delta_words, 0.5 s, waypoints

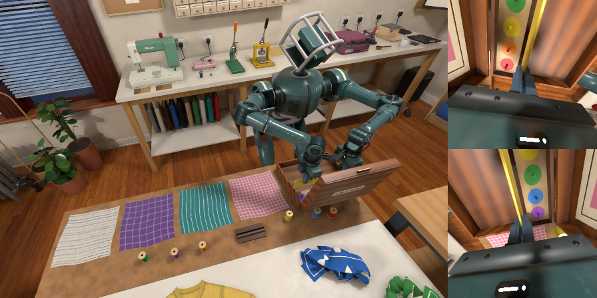R 314 766 575, 0 100 0, 23 0 -97, 3. L 489 766 617, 1 100 0, -23 0 97, 3. Base. Camera 864, -4 69 72, 100 6 0

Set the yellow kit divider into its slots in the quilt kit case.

R down 10 tipaway 0 open 1 L down 10 tipaway 0 open 1 B500500500
